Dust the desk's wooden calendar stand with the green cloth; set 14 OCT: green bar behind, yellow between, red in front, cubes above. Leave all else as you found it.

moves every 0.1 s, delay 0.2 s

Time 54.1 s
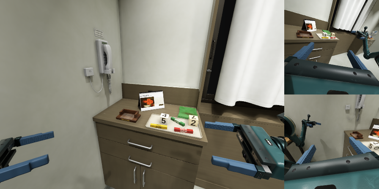C518 R545553310407507536534483592110e601608244 L435556310583506556556493418110e408618245 E512518

hold
B502498500
B508493501
B517487502
B526480504
B533475505
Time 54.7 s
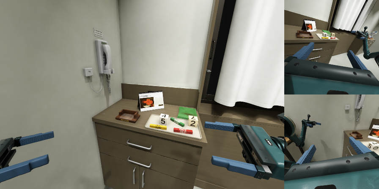C518 R545552310407507536534483592110e601608243 L435556310583506556556493418110e407618245 E512518

B538470505
B542467505
B545465506
B546464506
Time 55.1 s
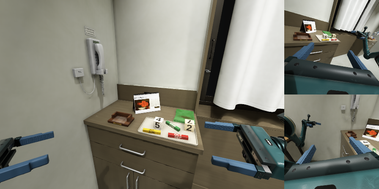C518 R545553310407507536534483592110e599608242 L435556310583506556556493418110e406618244 E512518

B544465506
B541467505
B537471505
B531476504
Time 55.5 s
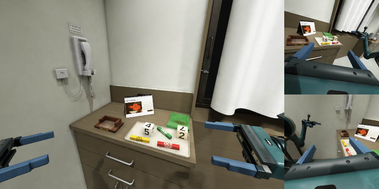C518 R544553310407507536534483592110e601608244 L434556310583506556556493418110e408618245 E512518

B524482503
B516488502
B507494501
hold
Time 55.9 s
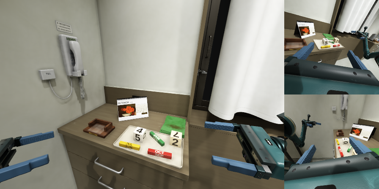C518 R544553310407507535534483592110e600608243 L434556310583506556556493418110e407618244 E512518

hold
hold
hold
hold
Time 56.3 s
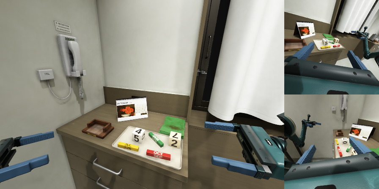C518 R545553310407507536534483592110e601608244 L435556310583506556556493418110e408618245 E512518

hold
R500497500e500497500 L500497500e500497500
R500490500e500490500 L500490500e500490500
R500482500e500482500 L500482500e500482500
R500476500e501477501 L500476500e498477501
R500473500e502475503 L500473500e496475503
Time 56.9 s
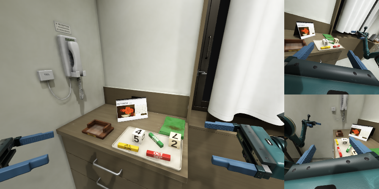C518 R544552310407507536534483592110e601608244 L435556310583506556556493418110e407618245 E512518

R500474500e501476503 L500474500e497476503
R500477500e500477501 L500477500e499478501
R500480500e500479499 L500480500e501479499
R500480500e500479499 L500480500e501479499
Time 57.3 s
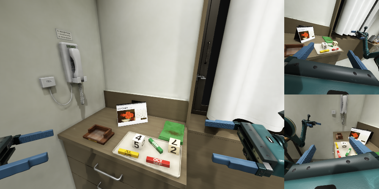C518 R544551310407507536534483592110e602607245 L435555310583506556556493418110e406617246 E512518

R500479500e500479499 L500479500e501479500
R500481500e499480499 L500481500e502480499
R500487500e497484496 L500487500e505483496
R500494500 L500494500
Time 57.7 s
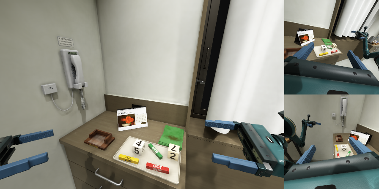C518 R544551310407507536534483592110e602607245 L435555310583506556556493418110e406617246 E512518

hold
hold
hold
hold
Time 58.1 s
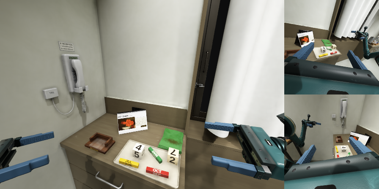C518 R545553310407507536534483592110e601608244 L434557310583506556556493418110e408618245 E512518

E502503
R500500500 L500500500 E512521
E529550
E546578
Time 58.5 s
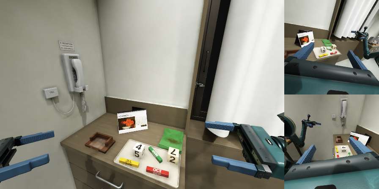C518 R545552310407507536534483592110e601608243 L435556310583506556556493417110e408618245 E512518

E553590
E546578
E529550
hold
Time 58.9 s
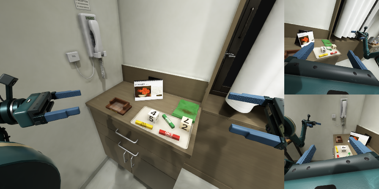C535 R559545302415507552550483585110e603601226 L451549321591506540540493409110e413610263 E523535

hold
hold
hold
hold
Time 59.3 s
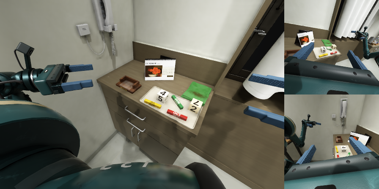C543 R564542299419507558556483581110e602598220 L458546326594506533534493406110e415608270 E527543

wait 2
L501499500501501499500
L503496500502502498500
L506492500503504496500e503500504
L509488500505505493500e503500505
L512484500507507491500e505501506
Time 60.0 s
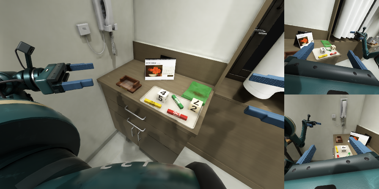C543 R564542299419507558556483581110e602598220 L459545326595504531532494405110e416608271 E527543

L513480500509508488500e507502509
L514476500510509486500e509502511
L514473501510509483500e510502512
L514469501510510481500e511501514
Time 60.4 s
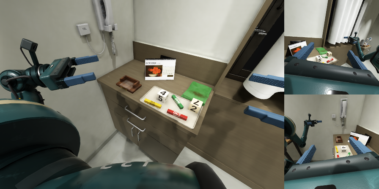C543 R564542299419507558556483581110e602598220 L463539326597490522523500403110e418608274 E527543

L513467502509510479500e513501515
L512465505508509477500e515501516
L510465508506508475500e516500517
L510465512504507474500e517500518
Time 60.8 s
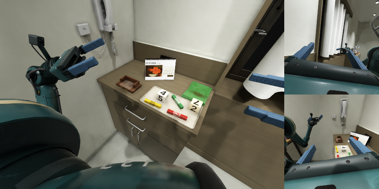C543 R564542299419507558556483581110e602598220 L469525327591458503508511401110e422609280 E527543

L511467517501506474500e517499519
L514470522497505475500e518497519
L518473528493504477500e519496520
L525477533489503480500e520495521
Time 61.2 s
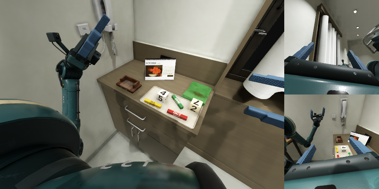C543 R564542299419507558556483581110e602598220 L473512332573431493503513401110e429608288 E527543

L534483539485502483500e521494522
L544490543481502488500e522491522
L556496546477504494500e524489523
L570502546475505500500e527485525
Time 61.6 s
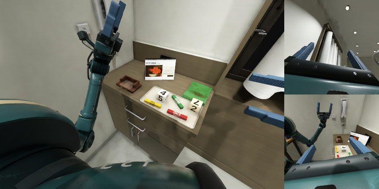C543 R564542299419507558556483581110e602598220 L484502346549413502500498400110e438606297 E527543

L585510544473507506500e529482527
L597517537473508512500e531477528
L607524526474510518500
L612532514476510524500e532469527
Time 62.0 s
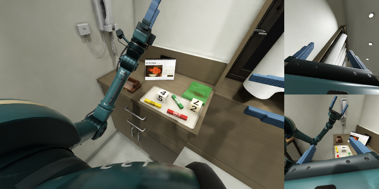C543 R564542299419507558556483581110e602598220 L518503367550419532492459409110e450600308 E527543

L610541502479510529500e532466524
L604548490484510533500e530463522
L592554482488508536500e528460520
L577559479491507539500e526458517
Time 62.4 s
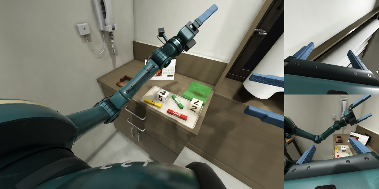C543 R564542299419507558556483581110e602598220 L564518371578455544501431427110e464587318 E527543

L559561480494506540500e523457514
L541560483497504539500e521458511
L525557488500502538500e519460508
L512552493501501536500e518460506
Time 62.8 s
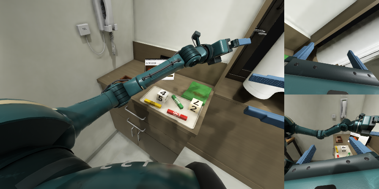C543 R564542299419507558556483581110e602598220 L592539364592501539529431434110e476571325 E527543

L500544499502500534500e516463503
L490536504502499532500e514465501
L484528507502499529500e512466500
L481520510502498525500e510471498
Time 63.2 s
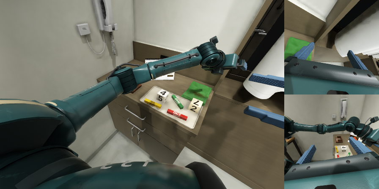C543 R564542299419507558556483581110e602598220 L598563361577551538561458432110e483555327 E527543

L479513511502497522500e508475497
Re500500501 L479508510502497519500e508477497
L480504510502497516500e506481497
L483500508501497513500e507483497
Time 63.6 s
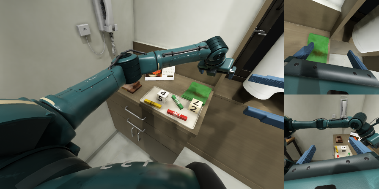C543 R564543299419507558556483581110e602598220 L590571365554573542573484434110e487543327 E527543

Re500499499 L486500507501497510500e504488497
L490500505501498507500e503491498
L494501503
hold
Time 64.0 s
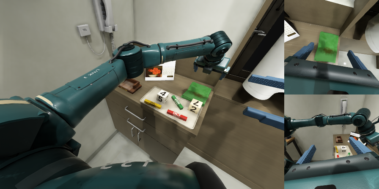C543 R564543299419507558556483581110e602598220 L583571368539580545577499437110e490536326 E527543

hold
hold
R495500490 L500511499500500500465
R490500481 L500524499
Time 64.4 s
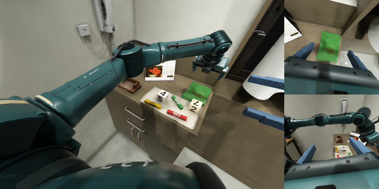C543 R564543299419507558556483581110e602598219 L582572369537581545578500437110e490536326 E527543

R489500478 L500536499
R491500482 L501540500499500500500
R495500489 L500535500
R498500496 L500525499
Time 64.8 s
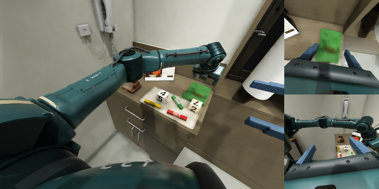C543 R561543291419507558557483581110e601600215 L582583369537581545578500437082e489540326 E527543

L500512499
hold
L500500500
hold
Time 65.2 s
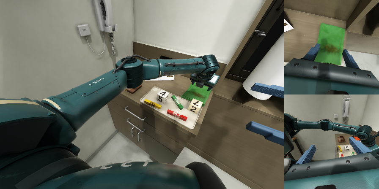C543 R560543290419507558556483581110e601600212 L582592368537582545578500437075e489546326 E527543

L501502501
L505509506
L509517510501500500500
L512523514
L513525515
L510523511
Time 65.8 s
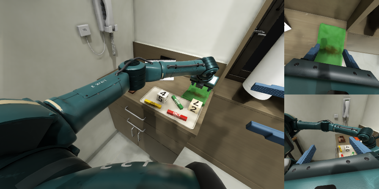C543 R560543290419507558556483581110e601600213 L584595371536581545578500437075e493548323 E527543

L505519505
L502516502
L501515501
L500511500
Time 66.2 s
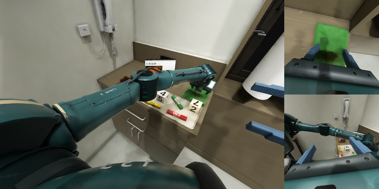C543 R560543290419507558556483581110e601600213 L588605375536581545578500437075e501552316 E527543

L500506500
L499504500
L500504500500500500500
hold
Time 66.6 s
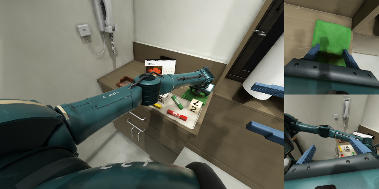C543 R560543290419507558556483581110e601600213 L588609376537581546578500437075e503554314 E527543

hold
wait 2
L499504500500500500490
L499504500500500500490
L499504500500500501490
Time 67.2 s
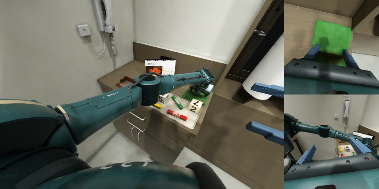C543 R560543290419507558556483581110e601600213 L588609376537581546578500437075e503555314 E527543

L499504500499500501490
L499504500499500501490
L499504500500500501490
L499504500500500501490
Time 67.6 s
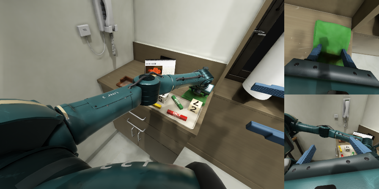C543 R560543290419507558556483581110e601600213 L588609376537581546578500437059e503555314 E527543

L499504500500499500490
L499504500499499500490
L499504500499500501490
L499504500499500501490
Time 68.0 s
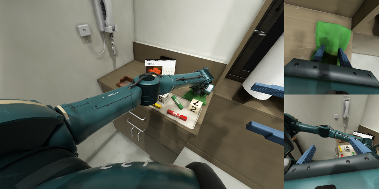C543 R560543290419507558556483581110e601600213 L588609376537580546578500437040e503555315 E527543

L499504500500500501490
L499504500500500501490
L499504500500500501490
L499505500499500500491
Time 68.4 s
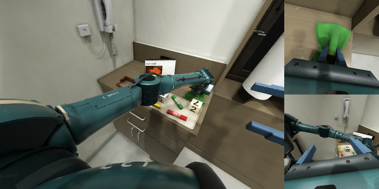C543 R560543290419507558556483581110e601600213 L588609376537580546578500437020e503555314 E527543

L499505500499500500492
L499505500499500501493
L499504500499500501493
L499504500499499501494
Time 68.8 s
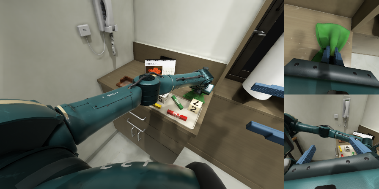C543 R560543290419507558556483581110e601600213 L588609376538580546577500437013e503555314 E527543

hold
hold
hold
hold
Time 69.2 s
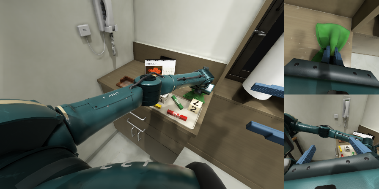C543 R560543290419507558556483581110e601600213 L588609376537581546578500437012e504555314 E527543

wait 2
L498490500
L498474500
L498458499
L495450496
L487449496
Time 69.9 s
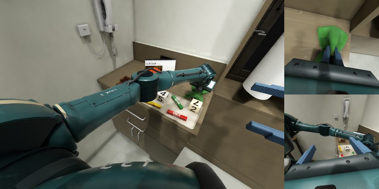C543 R560543290419507558556483581110e601600212 L588604375537581546578500437012e501552316 E527543

L477455498
L463471500499499501500e459486526
L452488502498498501500e450492526
L445500503498497501500
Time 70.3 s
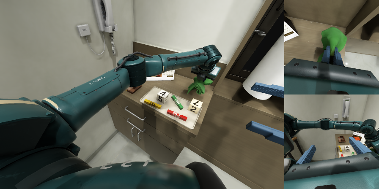C543 R560543290419507558556483581110e601600213 L581582374537581546578500437012e492544324 E527543

L444504504498497501500
L444505504498497502500
L444505503498497502500
L444506503498497502500
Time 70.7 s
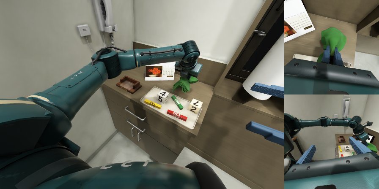C543 R560544290419507558556483581110e601600212 L559582375534582546580500440012e470543334 E527543

L444506504498497501500
L444505504498497501500
L444505503498497501500
L444505503498496502500
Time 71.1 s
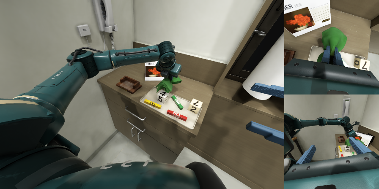C543 R560544290419507558556483581110e601600212 L536584376531584545583500444012e448544336 E527543

L445505503498496502500e455498489
L445504504498497501500e455495486
L445504504498497501500
L445504503498497501500
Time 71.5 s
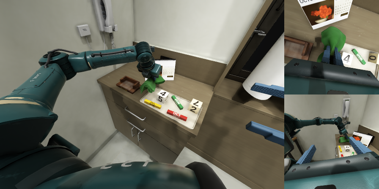C543 R560544290419507558556483581110e601600212 L512585378527585545585500447011e428544333 E527543

L448504503498497501500
L458504503498497501500
L470503502
L484502501
